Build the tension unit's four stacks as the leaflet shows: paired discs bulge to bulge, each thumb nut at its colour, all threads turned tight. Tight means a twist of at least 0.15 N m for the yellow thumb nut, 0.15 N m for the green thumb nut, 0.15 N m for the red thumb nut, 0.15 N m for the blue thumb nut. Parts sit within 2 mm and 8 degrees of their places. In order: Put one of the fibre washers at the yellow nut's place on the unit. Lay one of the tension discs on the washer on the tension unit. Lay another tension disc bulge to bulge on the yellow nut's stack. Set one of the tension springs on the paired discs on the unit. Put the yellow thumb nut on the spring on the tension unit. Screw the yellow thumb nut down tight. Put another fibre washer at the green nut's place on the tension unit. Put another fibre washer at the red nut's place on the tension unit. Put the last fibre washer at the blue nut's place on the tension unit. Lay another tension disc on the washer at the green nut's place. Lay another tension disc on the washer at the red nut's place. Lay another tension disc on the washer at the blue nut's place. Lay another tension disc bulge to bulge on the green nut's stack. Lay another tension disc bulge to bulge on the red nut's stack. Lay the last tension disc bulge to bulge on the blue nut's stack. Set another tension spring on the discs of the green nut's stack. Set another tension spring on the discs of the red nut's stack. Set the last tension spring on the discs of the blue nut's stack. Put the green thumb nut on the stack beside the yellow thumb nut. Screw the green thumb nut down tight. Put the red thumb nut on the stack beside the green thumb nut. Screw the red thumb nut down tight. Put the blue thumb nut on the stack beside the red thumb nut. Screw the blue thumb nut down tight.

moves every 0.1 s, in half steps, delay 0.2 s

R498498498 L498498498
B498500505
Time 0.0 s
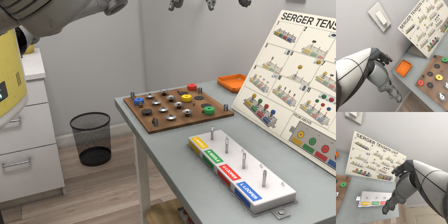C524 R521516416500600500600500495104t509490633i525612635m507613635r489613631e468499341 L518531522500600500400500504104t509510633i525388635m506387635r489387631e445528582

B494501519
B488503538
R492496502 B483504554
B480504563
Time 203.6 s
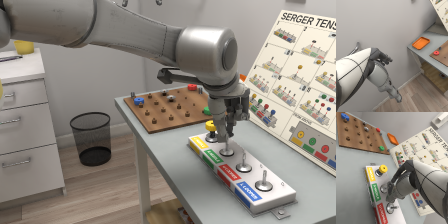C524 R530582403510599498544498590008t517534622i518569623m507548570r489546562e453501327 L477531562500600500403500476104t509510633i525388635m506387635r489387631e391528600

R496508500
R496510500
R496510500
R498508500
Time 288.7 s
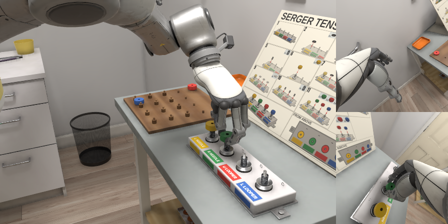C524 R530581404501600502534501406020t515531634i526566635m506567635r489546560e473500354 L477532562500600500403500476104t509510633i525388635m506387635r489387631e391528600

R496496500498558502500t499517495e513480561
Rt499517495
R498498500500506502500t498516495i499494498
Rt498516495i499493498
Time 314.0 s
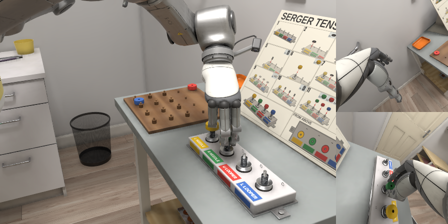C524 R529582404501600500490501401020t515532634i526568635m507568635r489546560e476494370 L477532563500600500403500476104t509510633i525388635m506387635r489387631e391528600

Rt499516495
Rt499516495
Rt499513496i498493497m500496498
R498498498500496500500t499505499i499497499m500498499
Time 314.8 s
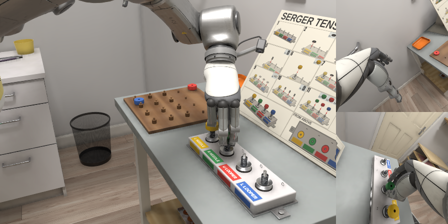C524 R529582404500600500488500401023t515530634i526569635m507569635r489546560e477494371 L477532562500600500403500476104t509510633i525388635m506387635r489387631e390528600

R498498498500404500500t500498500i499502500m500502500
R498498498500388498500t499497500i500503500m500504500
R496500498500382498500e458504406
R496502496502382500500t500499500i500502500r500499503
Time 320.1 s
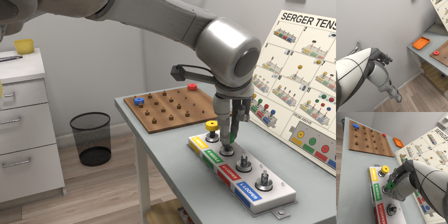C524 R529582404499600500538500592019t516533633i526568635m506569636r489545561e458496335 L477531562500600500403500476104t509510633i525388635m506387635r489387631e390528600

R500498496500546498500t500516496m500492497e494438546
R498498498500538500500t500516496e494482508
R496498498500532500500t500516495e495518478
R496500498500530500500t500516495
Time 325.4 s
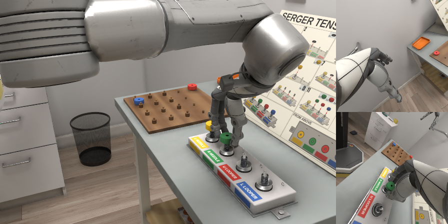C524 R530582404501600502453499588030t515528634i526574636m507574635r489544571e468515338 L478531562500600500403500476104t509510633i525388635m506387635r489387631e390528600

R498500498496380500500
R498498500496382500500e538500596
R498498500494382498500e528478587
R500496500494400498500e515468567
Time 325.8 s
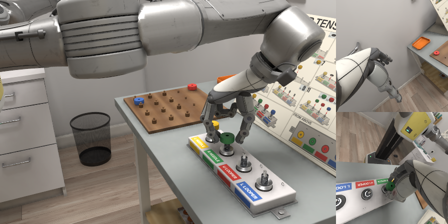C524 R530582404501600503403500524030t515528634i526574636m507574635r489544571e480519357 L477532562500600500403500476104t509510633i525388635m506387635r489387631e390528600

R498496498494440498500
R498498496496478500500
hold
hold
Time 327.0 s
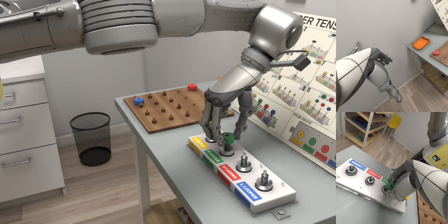C524 R530582404500600500405500469023t515530634i526570636m507570636r489544571e483514369 L477532562500600500403500476104t509510633i525388635m506387635r489387631e390528600

R498498496500562498500t502522493i498489496m499490495r500500497e497498488
R498498496500594500500t503528490i497486495m499487494r500500497
R498498496502614500500t503527490i497486495r500500497e482494447
R498498496502620500500t503527490i498485495m500487495r500500497
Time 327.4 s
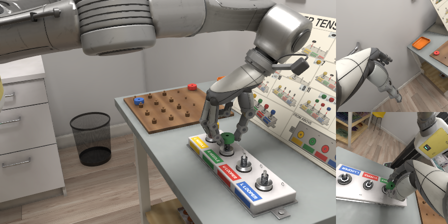C524 R530582404501600500400501500020t516532634i526568636m506569635r489544569e482514367 L477532562500600500403500476104t509510633i525388635m506387635r489387631e390528600

R498496496502620500500t502526491r500500497e458482416
R496496496502618500500t502526491r500500497
R496498496502618500500t502526490r500501497e438464413
R496498496504620498500t502526490r500501497
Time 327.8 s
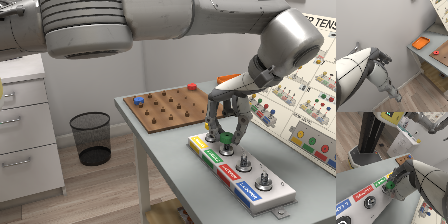C524 R530582404500600499432501574019t516533634i527568635m507569635r489544565e476511353 L477531562500600500403500476104t509510633i525388635m506387635r489387631e390528600

R496498498502620498500t502526490r500501497e431448433
R498498498502616498500t502526491
R498498498502594498500t502526491r500501499e455438484
R498498500504570498500t502526491r499502499
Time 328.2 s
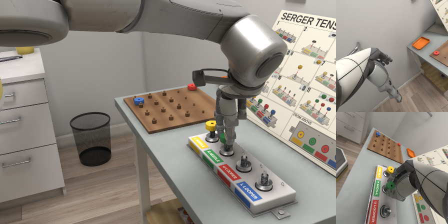C524 R529582403500600499499501600019t516533634i527568635m507569635r489545562e463503336 L477531562500600500403500476104t509510633i525388635m506387635r489387631e390528600

R498498500502556498500t502526491
R500498498500554498500t502527490e490424544
R500496496500548498500t502527490e494436544
R498496498500540500500t503527490e495476514
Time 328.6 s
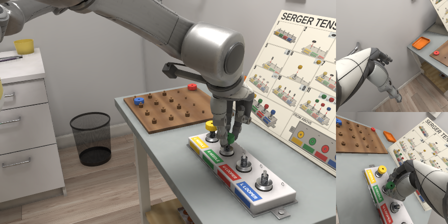C524 R529582404500600500556500583019t516532634i527568635m507569635r489547560e455490336 L477531562500600500403500476104t509510633i525388635m506387635r489387631e391528600

R496498500502536500500t503527490
R498498498502536500500t503527490
R498498496500536498500t503527490e498552458
R500498498500536498500t503526490
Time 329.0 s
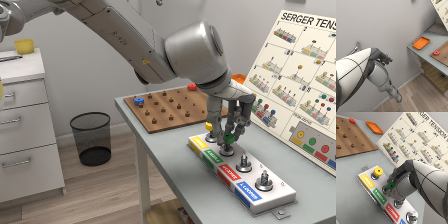C524 R529582404500600500577500564019t516533634i527566635m507569635r488547560e453484338 L478532562500600500403500476104t509510633i525388635m506387635r489387631e391528600

R500498496500536498500t503526490e505542476
R500498498500558500500t503526490e513550483
R500498496500590500500t503526491
R500498496502602500500t503526491i497488496m499485494
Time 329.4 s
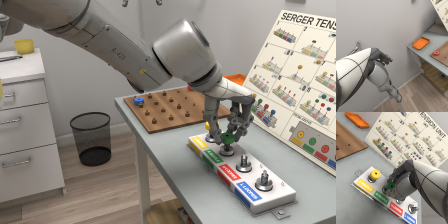C524 R529582404500600500590500544018t516533634i527566635m507570635r488547560e453492332 L477531562500600500403500476104t509510633i525388635m506387635r489387631e390528600

R500496498500590500500t503526491
R500496496500560500500t503526490
Rt503526490m498484493
Rt503526490i497491496
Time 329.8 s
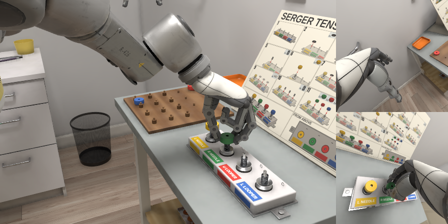C524 R529582405500600501598500482018t516533634i527565635m508570636r488547560e459497336 L477532563500600500403500476104t509510633i525388635m506387635r489387631e391528600

Rt503526490
Rt503524492i497491497m499485494
Rt501511497i499496499m500493498
Rt500499500i501500500m500499500
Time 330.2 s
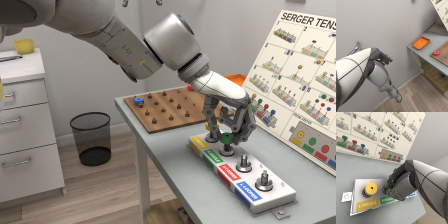C524 R529582405500600501597500477018t516533634i526565635m507570636r488547560e461497338 L477532563500600500403500476104t509510633i525388635m506387635r489387631e390528600

Rm499500500
Ri500501500m499501500
R498498496500502500500t500500499
Rt500499500i499501500m500502500
R498500498t499495499i499506499m500505499r500499502
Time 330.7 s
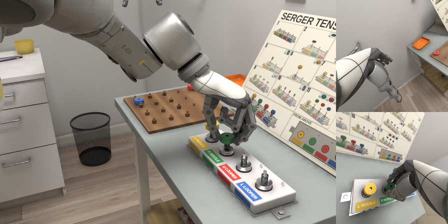C524 R529582404500600501597500476022t515531634i528567635m507572636r488547560e461497338 L477531562500600500403500476104t509510633i525388635m506387635r489387631e391528600

Rt499493500i499510499m500506499r500498505
Rt499495500i499510499m500503499r500499506
Rt500498501i499504501r501499506
Ri499500501r501499505
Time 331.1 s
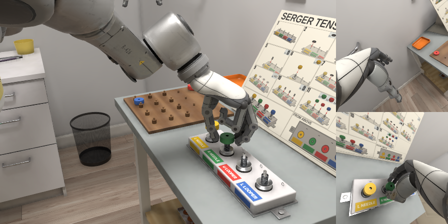C524 R529582404501600501597500476032t515526633i527573635m507576635r488546562e461497338 L477532562500600500403500476104t509510633i525388635m506387635r489387631e391528600

Rr500498504
Ri500499500r500499503
hold
hold
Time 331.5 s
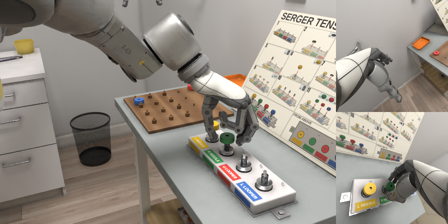C524 R529582404500600501597500476037t514524634i526577636m507577635r489544569e461497338 L477532562500600500403500476104t509510633i525388635m506387635r489387631e391528600

hold
R498480498
R498464502500498500500
R495456520500488500500
R492462544500476500500
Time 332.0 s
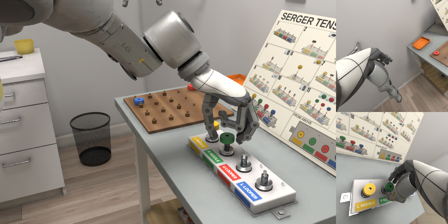C524 R529581404500600501597500476037t514524634i526577636m507577635r489544571e461496338 L477532562500600500403500476104t509510633i525388635m506387635r489387631e391528600

R489476577500466500500e519486533
R486492601500458500500e532490549
R485504619500452500500e541494560
R484506629500448500500e543502566
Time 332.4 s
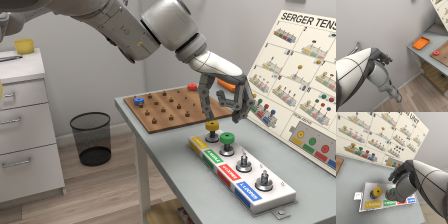C524 R528574415500600500600500494037t514524634i526577636m507577635r489544571e461493340 L477531562500600500403500476104t509510633i525388635m506387635r489387631e391528600

R484508633500446500500e543502572
R482510633502446500500e543508576
R484510631502446500500e542510578
R482512631502446500500e540514584
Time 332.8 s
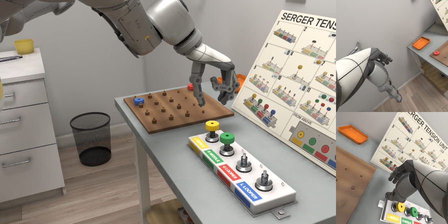C524 R525575438500600499597500526037t514524634i526577636m507577635r489544571e469492353 L477532562500600500403500476104t509510633i525388635m506387635r489387631e391528600

R482514631502446498500e536514590
R482512633502446498500e530512599
R484512633502446500500e525510605
R484510631504446500500e519508611
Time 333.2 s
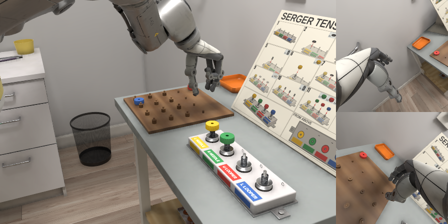C524 R522578468500600499577500563036t514524634i526577636m507577635r489544571e477493370 L477532562500600500403500476104t509510633i525388635m506387635r489387631e390528600

R485512623504450500500
R487512611502454500500
R488512593502462498500
R489510575502470498500
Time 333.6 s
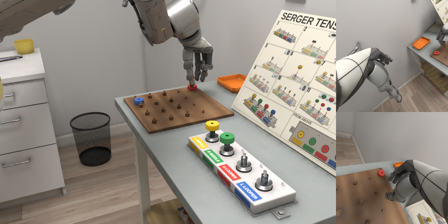C524 R519581495500600500549501587036t514524634i526577636m507577635r489544571e480494392 L477532563500600500403500476104t509510633i525388635m506387635r489387631e390528600

R494514546502480500500
R497516522502488500500
R498512506
hold
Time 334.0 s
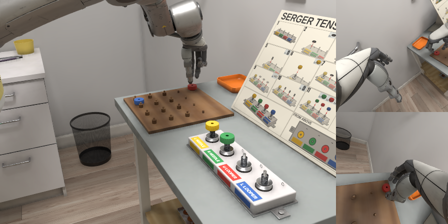C524 R518584508500600500531500595036t514524634i526577636m507577635r489544571e482500406 L477532563500600500403500476104t509510633i525388635m506387635r489387631e391528600

hold
hold
hold
hold
R498508498
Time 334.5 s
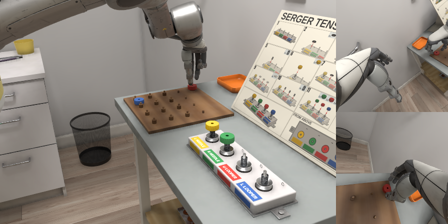C524 R518585509500600500530500595036t514524634i526577636m507577635r489544571e482502407 L477532562500600500403500476104t509510633i525388635m506387635r489387631e390528600

R498518500
R498524500e503516514
R498522498e503514514
R498518498500500500500e502514510
R498514496
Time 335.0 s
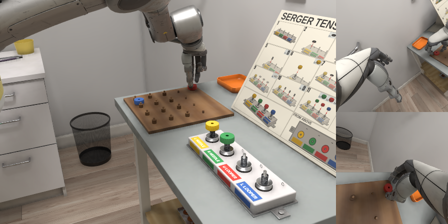C524 R518588509500600500530500595036t514524634i526577636m507577635r489544571e483503408 L477532563500600500403500476104t509510633i525388635m506387635r489387631e391528600

R498508498
hold
hold
Rt500501500
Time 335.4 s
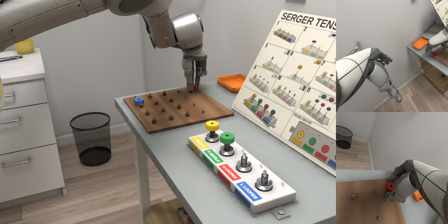C524 R518592509500600500530500595036t514524634i526577636m507577635r489544571e483505409 L477532562500600500403500476104t509510633i525388635m506387635r489387631e391528600

Rt500503500i500498500m500499500
Rt501506500i500495500m500496500
Rt501506500i500495500m500496500
Rt501506500i500494500m500496500
Rt501505500i500494500m500496500
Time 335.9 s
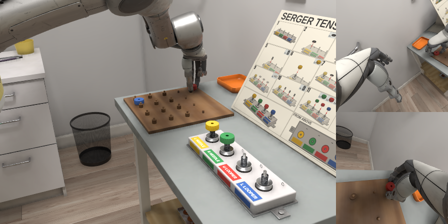C524 R518592510500600500530500595030t515528635i526574636m507575635r489544571e483505409 L477532563500600500403500476104t509510633i525388635m506387635r489387631e391528600

Rt501505500i500494500m500496500
Rt500500499i500500499m500495500
Rt500500499m500495500
Rt501506499i499495499m500500499
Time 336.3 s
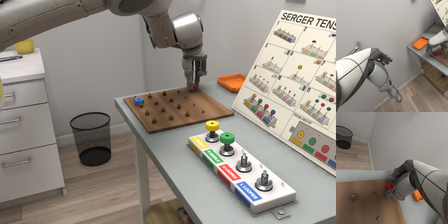C524 R518592510500600500530500595023t515531635i526569636m507570635r489544571e483505409 L477532562500600500403500476104t509510633i525388635m506387635r489387631e391528600

Rt501512498i499493499m500499499r500500498
R498498498t501511498r500500497
Rt501511498m500497499r500500497
R498492498t501511498r500500497
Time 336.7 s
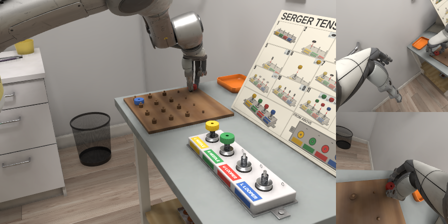C524 R518592510500600500530500595022t515531635i526569636m507569635r489544571e483505409 L477532563500600500403500476104t509510633i525388635m506387635r489387631e391528600

R498484498t501510498i499493499r500500497
R498476498t501510497r500500497
R498472494
R499466480500496500500t501510497i498493498r500501497
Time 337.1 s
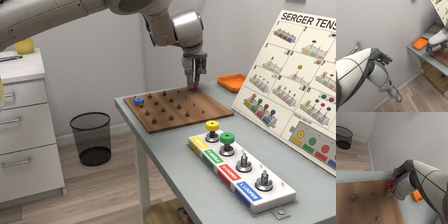C524 R518590510500600500530500595021t515532635i526569636m507569635r489544566e483504409 L477532563500600500403500476104t509510633i525388635m506387635r489387631e391528600

R504462462500494500500
R509468432500492500500t501511498r500501497e505494442
R512476407500488500500t501512497i499492497r500501498e504500418
R515482387500486500500t501513497i499491497m499496498e504510400
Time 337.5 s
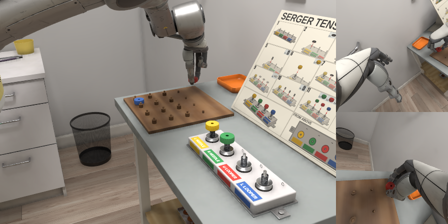C524 R519583505500600500528500596021t515532634i526569636m507569635r489545563e483502404 L477532563500600500403500476104t509510633i525388635m506387635r489387631e391528600

R516486375500484502500t501513496r500501499e501522390
R516484369500484502500t501513497r500501499e495524388
R516484367498484500500t501513496m500496499e489526392
R516484367498484500500t501513496e483528399
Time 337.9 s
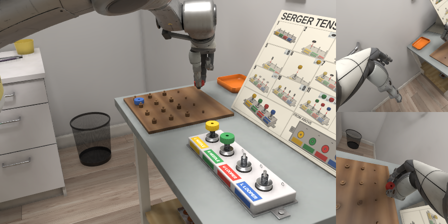C524 R522580482500600501518499598020t515532635i526568636m506569635r489546561e482501384 L477531562500600500403500476104t509510633i525388635m506387635r489387631e391528600

R518484367498484502500t501513496e480528407
R518486367500484502500t501513497e476528413
R520486367500484502500t501513497e472524421
R518488367498484502500t501513497i498491497e473522431
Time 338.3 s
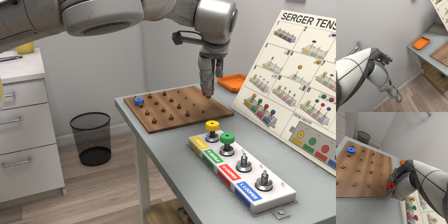C524 R525577459501600500508500600020t516532634i526568636m506569635r489546560e478506362 L477532562500600500403500476104t509510633i525388635m506387635r489387631e390528600

R518490367498482502500t501513497e473524439
R518494367498482500500t501513497e474520447
R520498367498484500500t501513497m500497499e476518455
R520498369498484502500t501513497e476514463
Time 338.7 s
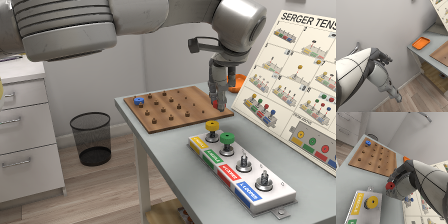C524 R529575429501600501495499600020t515532635i526568636m506569635r489546560e472510346 L477531562500600500403500476104t509510633i525388635m506387635r489387631e390528600

R516500375498486502500t501513497
R515500387498486502500t501513497
R514500403498488500500t501513496
R511504425498490500500t501513496
